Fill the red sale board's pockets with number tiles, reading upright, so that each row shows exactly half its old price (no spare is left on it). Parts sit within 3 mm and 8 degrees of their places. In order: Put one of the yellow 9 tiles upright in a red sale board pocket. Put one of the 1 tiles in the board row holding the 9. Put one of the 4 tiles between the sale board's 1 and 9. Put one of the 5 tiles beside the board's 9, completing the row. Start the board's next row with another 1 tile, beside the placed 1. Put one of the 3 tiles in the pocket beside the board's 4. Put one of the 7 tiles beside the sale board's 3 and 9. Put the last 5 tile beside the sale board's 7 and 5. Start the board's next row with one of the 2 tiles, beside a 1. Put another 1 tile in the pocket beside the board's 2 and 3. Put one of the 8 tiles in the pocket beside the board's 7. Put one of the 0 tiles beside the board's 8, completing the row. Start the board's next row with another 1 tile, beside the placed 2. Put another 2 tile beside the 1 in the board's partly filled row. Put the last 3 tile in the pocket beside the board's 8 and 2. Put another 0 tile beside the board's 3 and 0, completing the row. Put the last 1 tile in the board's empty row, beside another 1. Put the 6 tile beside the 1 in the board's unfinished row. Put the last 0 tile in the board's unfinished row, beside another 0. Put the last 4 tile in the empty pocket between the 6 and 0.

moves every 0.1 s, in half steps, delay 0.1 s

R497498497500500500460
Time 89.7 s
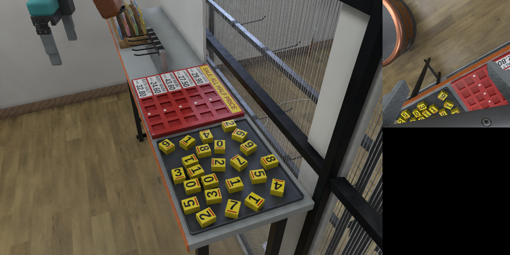C540 R423585420500600500501500600110

R504502496500504500460
R513510493500510500460
R532528486500520500460
R555546480500528500467
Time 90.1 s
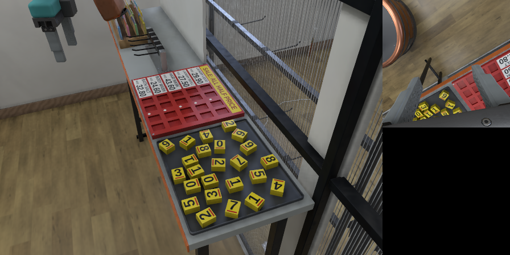C540 R425587420500600500507500600070

R573564472500534500500
R583578471501536499500
R585586468501538499500
R587588466500538497500
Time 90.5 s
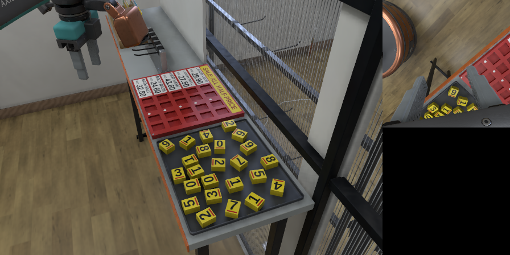C540 R439600415499600501528500596037

R587590466499536499500
R588590468499536499500
R588590468499536499500
R588588468500538497500
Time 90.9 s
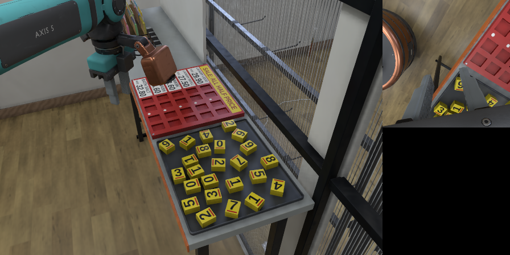C540 R455617410499600500549500587037

R587588466501536499500
R585588468501536499500
R576584472500534500500
R562576478499532499500
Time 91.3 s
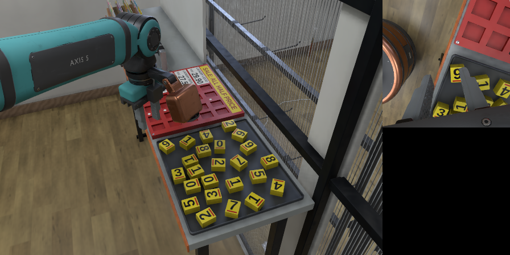C540 R471633405499600501567500574037

R541560486499524499500
R521540489500514497500
R505520494
R500508497
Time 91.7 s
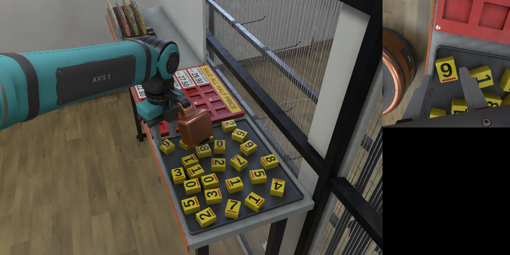C540 R476642403500600500575500566037

hold
hold
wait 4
R497494497
hold
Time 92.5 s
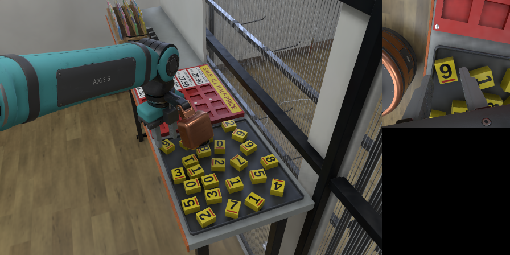C540 R477643403500600500575500566037

hold
hold
hold
R499506499
R499514499
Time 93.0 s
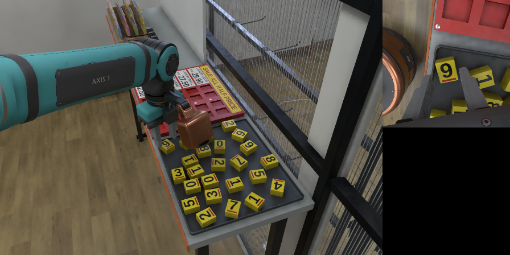C540 R476642403500600500575500566037

R499524499
R499524499
R499518499
R499510499
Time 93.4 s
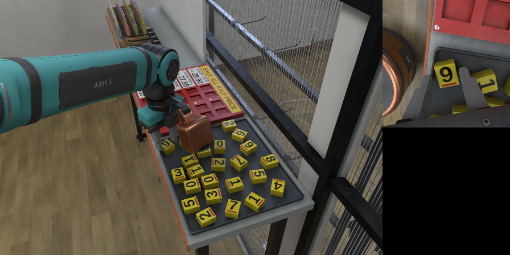C540 R476647403500600500575500566037

hold
hold
R499498499500500500463
hold
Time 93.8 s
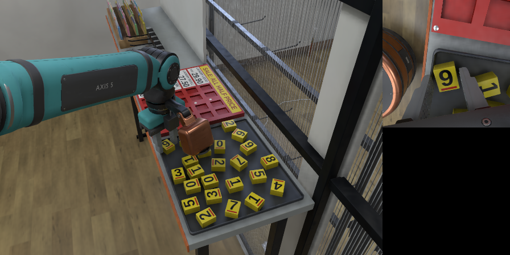C540 R476648403500600500575500566037

hold
hold
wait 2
R497478497
R497458497
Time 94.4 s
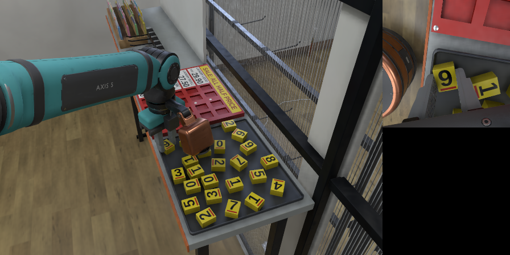C540 R476647403500600500575500566027

R499444499500496500500
R502446504500488500500
R509458511500468500500
R513472518500448500500
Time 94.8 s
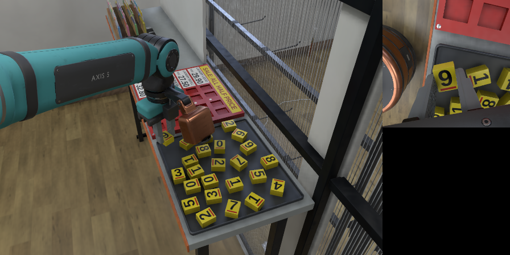C540 R477638404500600500570500571027

R518484522500432500500
R519494526500426500500
R521496525501424499500
R521498525501424499500
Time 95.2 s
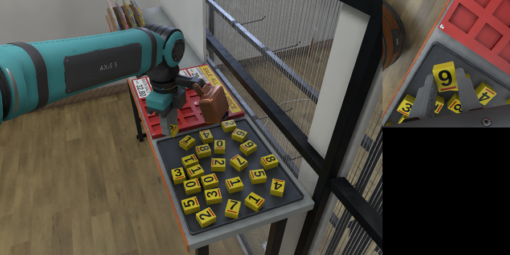C540 R480637408500600500533500594027

R522496526501424499500
R521496528500424500500
R521498528500424500500
R522498526501424501500
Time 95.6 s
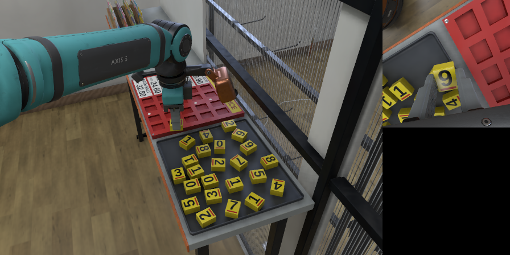C540 R485637414500600499486501599027

R521498525501424501500
R521496525501424501500
R519498526501424499500
R521496528501424499500
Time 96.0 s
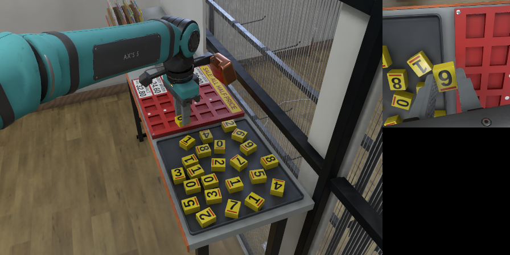C540 R489637419499600500442500581027

R521496528501424499500
R522498526500424500500
R522498526500424500500
R522498526500424500500
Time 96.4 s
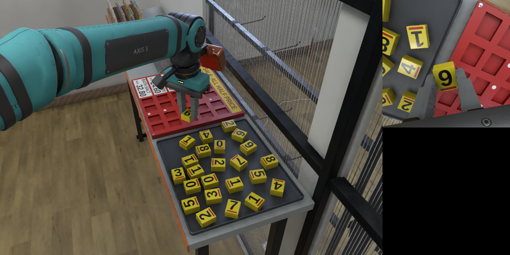C540 R493637424500600500411500546027

R521498528500424500500
R521496525501424501500
R521496525501424501500
R522496526501424501500
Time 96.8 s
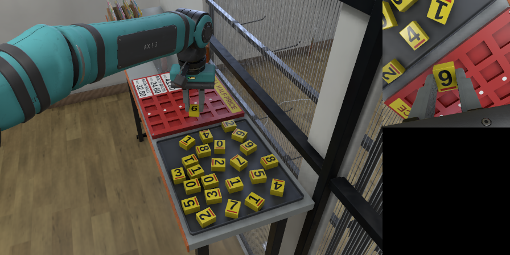C540 R497637429500600500400500500027

R521498528500424500500
R522498526500424500500
R521498525500424500500
R522496526501424499500
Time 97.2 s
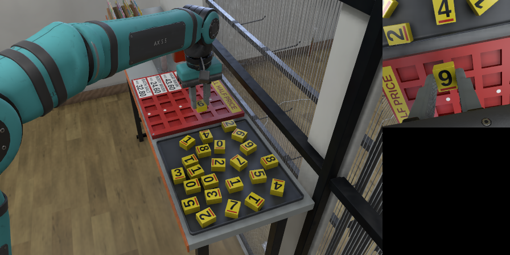C540 R501637434499600500411499454027

R522496526501424499500
R522498526500424500500
R521496525500424500500
R519498526500424500500
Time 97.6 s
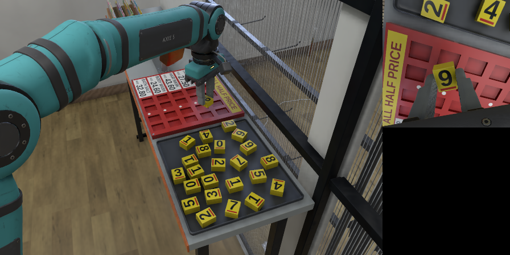C540 R505637439500600500442500419027

R521496528500424500500
R522496526500424500500
R522500526500424500500
R521506525500424500500
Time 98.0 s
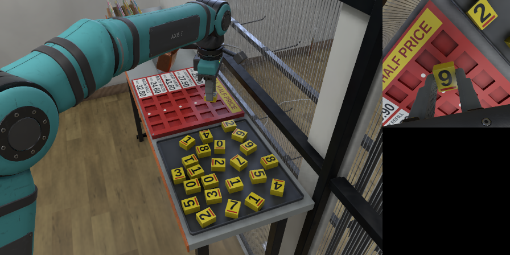C540 R509637444500600500486500401027

R518516525500426500500
R516526521500434500500
R512530514500452500500
R504528504501474499500
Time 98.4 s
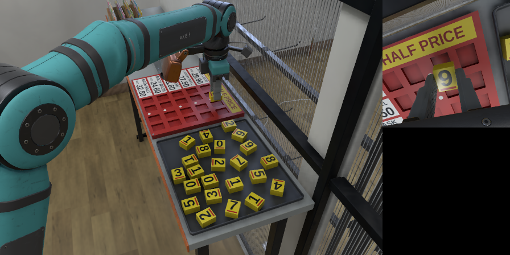C540 R512641448499600500527500404027

R500518500
hold
hold
R499498499500498500500
hold
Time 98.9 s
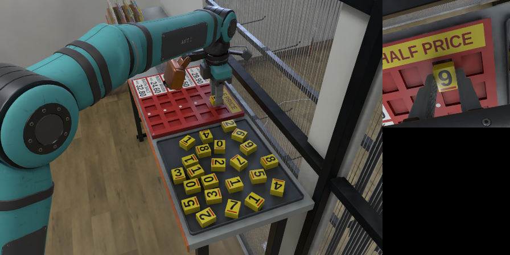C540 R512644448500600500531500405027

hold
R499498501
hold
R499500501
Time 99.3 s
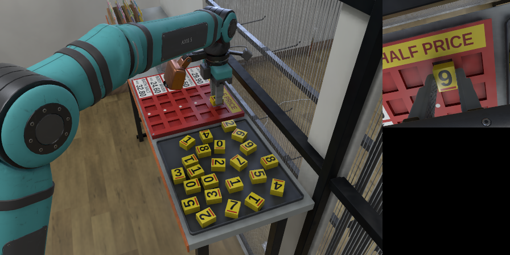C540 R512644449500600500532500405027

R499502499500498500500
R499506499
R499508499
R499508499
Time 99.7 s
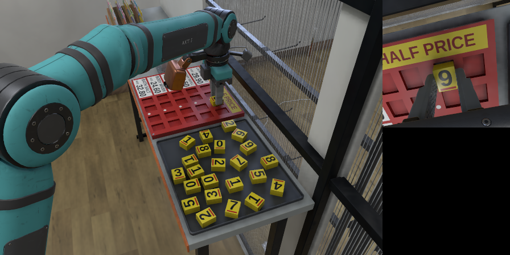C540 R512645449500600500532500405027

R499508499
hold
hold
hold
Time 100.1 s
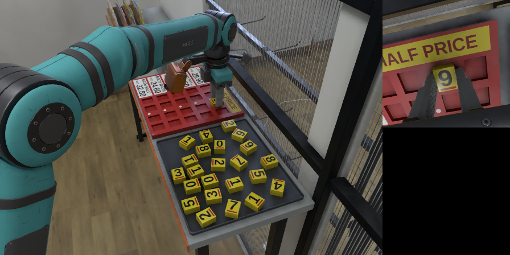C540 R512647449500600500532500405027

R497498497500500500510
R497498497500500500505
hold
hold
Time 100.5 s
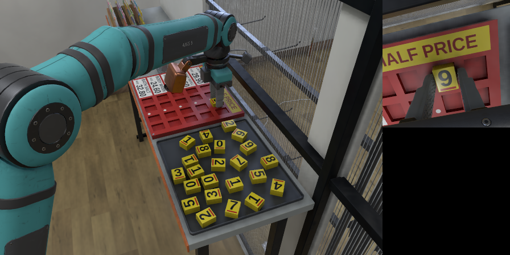C540 R512647449500600500532500405032

R499488499
R499474499
R500462492
R499456477
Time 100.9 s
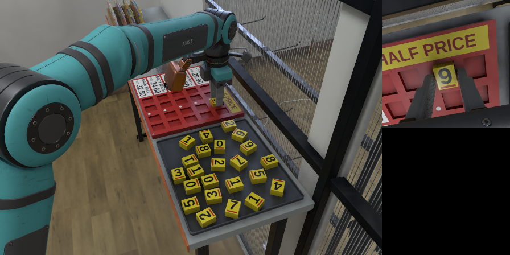C540 R512644449500600500532500405032

R500460448500502500505
R500470412
R503482382
R504490367500502500500
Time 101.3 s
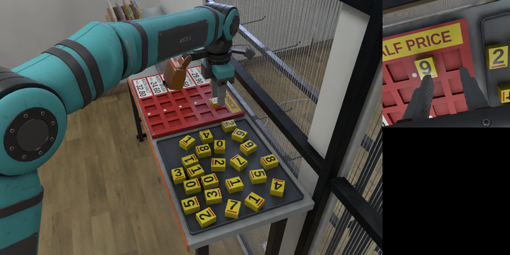C540 R513639436500600500532500405037

R506494363
R503496363499504499500
R503498363
R503498363499504499500
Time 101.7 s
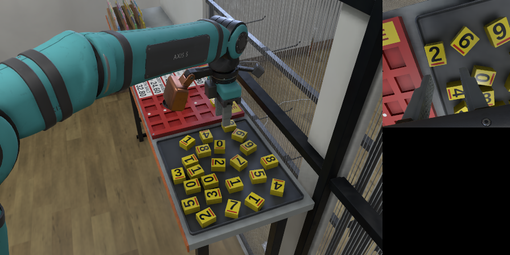C540 R514638412500600500530500405037

R504498361
R504500361500502500500
R504504364500502500500
R506510365
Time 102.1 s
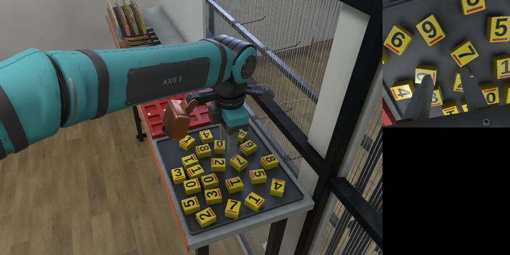C540 R516639387500600501529501404037

R503514382497504500500
R501516411
R500512448
R499506475
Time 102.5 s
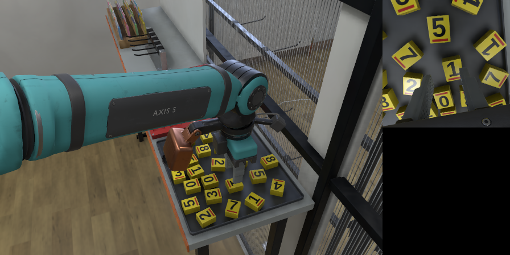C540 R517642370500600500527500404037

R500500492500500500500
hold
R499498499
hold
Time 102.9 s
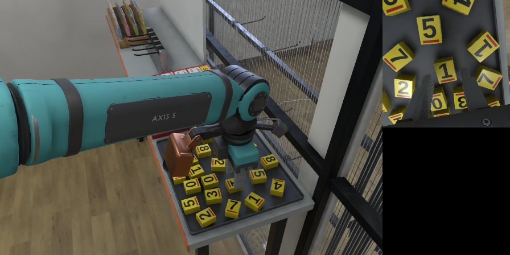C540 R517643369500600500527500404037

R499504499
R500518500
R500528500
R500528500
R499516499
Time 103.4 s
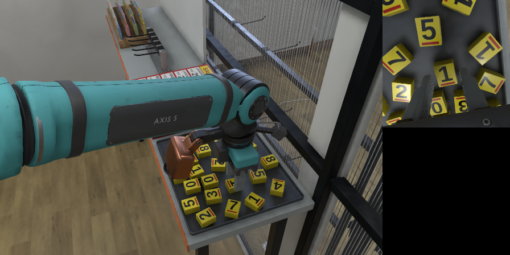C540 R517646369500600500527500404037

R499506499
hold
hold
R499498499500500500463
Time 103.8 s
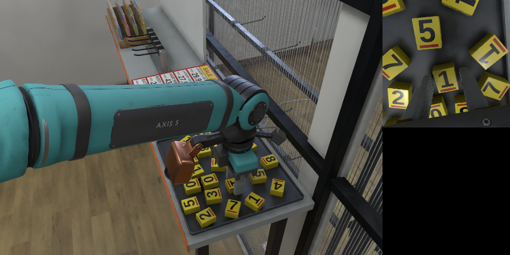C540 R517648369500600500527500404037

hold
hold
hold
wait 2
R497478500
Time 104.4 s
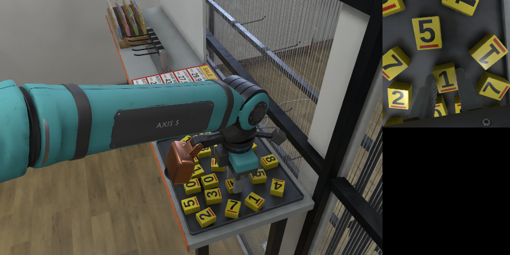C540 R517648369500600500527500404027

R497458500
R497444506
R496444516
R493458548
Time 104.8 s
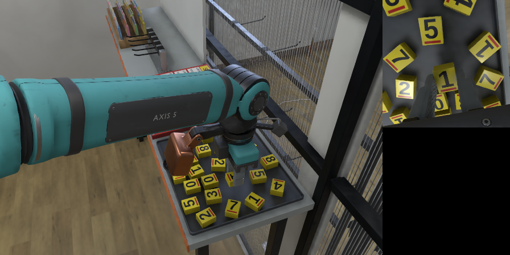C540 R517640371500600500527500404027

R490472581
R488486609
R487494622501498499500
R486496626
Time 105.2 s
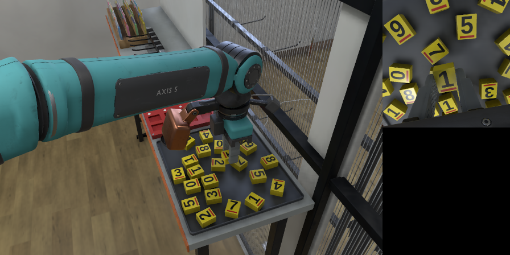C540 R515637388500600499527499404027

R484498628
R484498628501498501500
R484498628
R484498628501496501500
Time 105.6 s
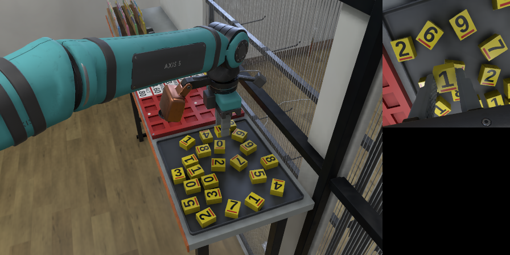C540 R512637411500600499529499404027

R484496628
R484496628
R484496628501498499500
R484498628
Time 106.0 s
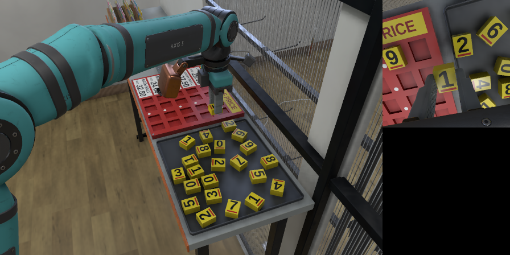C540 R510637434500600499530499405027

R484498628
R484502628503498500500
R486506626
R485516615
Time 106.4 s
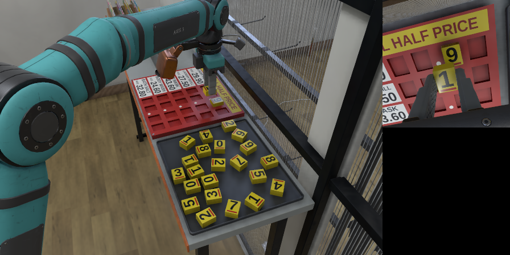C540 R507638457500600499531499405027

R489526599500498500500
R491532565
R495528534
R497516509
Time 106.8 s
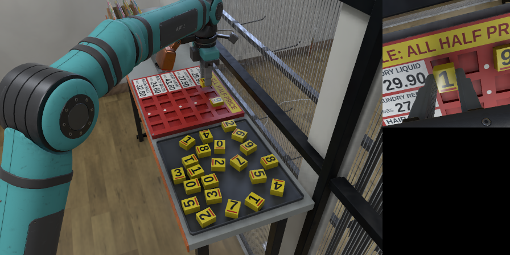C540 R505643471500600499532499405027

R497504500
hold
hold
hold
R499500499
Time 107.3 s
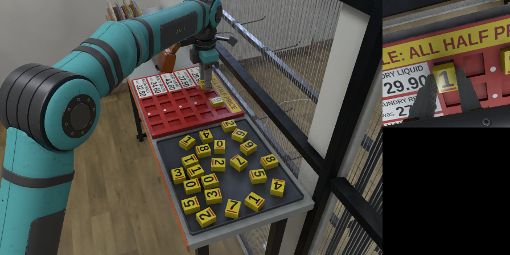C540 R505644471500600499532499405027

R500504500
R500508500
R500510500
R499510499
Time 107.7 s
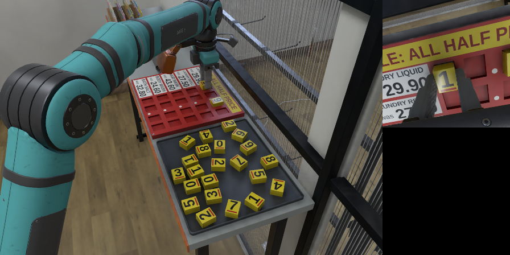C540 R505646471500600499532499405027

R499508499
hold
hold
R499500499501500499510
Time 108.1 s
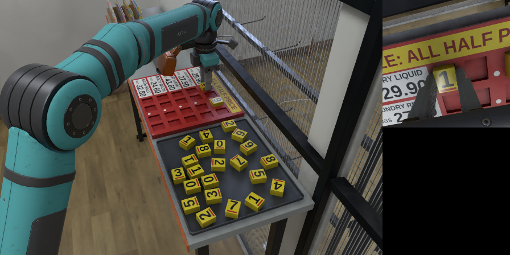C540 R505647471500600499532499405027

R499500499501500499505
R497496497
R497478497
R498464496500502500500
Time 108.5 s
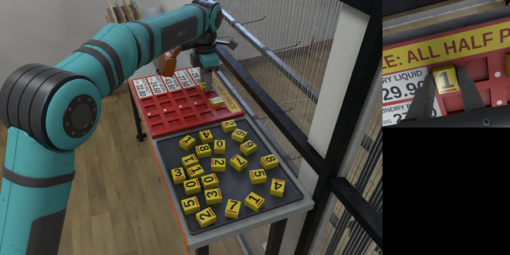C540 R505647471500600500532500405032

R498454487500510500500
R498456473500520500504
R494464448500540500500
R493474422500558500500
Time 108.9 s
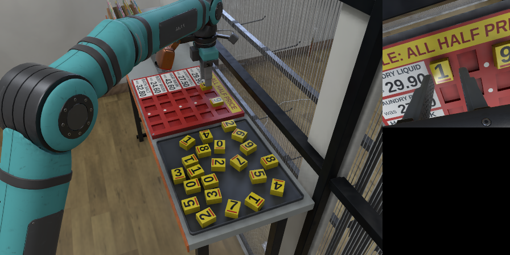C540 R505640468500600500521500402036

R491486404500572500500
R493492397500576500500
R493496397500576500500
R493496397500574500500
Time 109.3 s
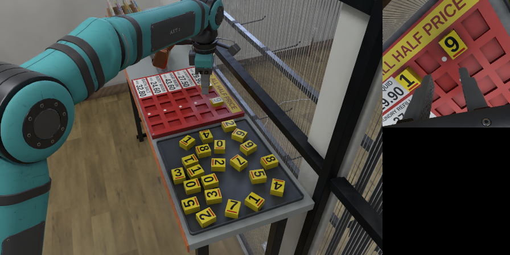C540 R504639450500600500476500403036

R491496396500574500500
R491496396500574500500
R491498396500574500500
R493502397500574500500
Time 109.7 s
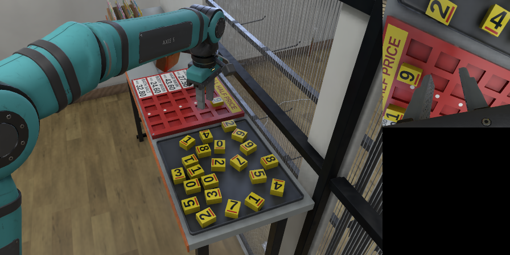C540 R503639432500600500435500424036

R493508397500574500500
R493514403500572500500
R493516422500562500500
R496516446500548500500
